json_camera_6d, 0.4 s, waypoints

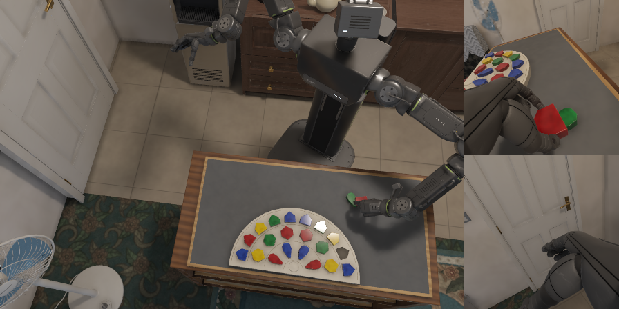R -180 -355 1379, -56 79 26, -69 -62 38, 81, tips 13 -10 103, 18 89 104, 3 90 105, -11 90 102, -24 88 86. L 514 187 1517, 0 -1 100, 99 -12 0, 26, tips 12 -11 105, 13 -63 105, 6 -38 53, -8 -35 47, -18 -35 43. Base. Camera 1570, -5 -41 -91
{"right": {"position": [-0.180, -0.355, 1.379], "rotation": [-0.457, -0.037, -0.889, -0.689, -0.617, 0.380], "gripper": 0.081, "thumb": [0.013, -0.010, 0.103], "index": [0.018, 0.089, 0.104], "middle": [0.003, 0.090, 0.105], "ring": [-0.011, 0.090, 0.102], "little": [-0.024, 0.088, 0.086]}, "left": {"position": [0.514, 0.187, 1.517], "rotation": [-0.120, -0.993, -0.011, 0.993, -0.120, -0.002], "gripper": 0.026, "thumb": [0.012, -0.011, 0.105], "index": [0.013, -0.063, 0.105], "middle": [0.006, -0.038, 0.053], "ring": [-0.008, -0.035, 0.047], "little": [-0.018, -0.035, 0.043]}, "base": [0.000, 0.000, 0.000]}

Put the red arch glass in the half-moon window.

{"right": {"position": [-0.181, -0.355, 1.379], "rotation": [-0.458, -0.038, -0.888, -0.689, -0.617, 0.381], "gripper": 0.081, "thumb": [0.013, -0.010, 0.103], "index": [0.018, 0.089, 0.104], "middle": [0.003, 0.090, 0.105], "ring": [-0.011, 0.090, 0.102], "little": [-0.024, 0.088, 0.086]}, "left": {"position": [0.488, 0.244, 1.494], "rotation": [-0.600, -0.797, -0.070, 0.769, -0.598, 0.225], "gripper": 0.012, "thumb": [0.013, -0.022, 0.103], "index": [0.014, -0.053, 0.104], "middle": [0.006, -0.038, 0.053], "ring": [-0.008, -0.035, 0.047], "little": [-0.018, -0.035, 0.043]}, "base": [0.000, 0.000, 0.000]}
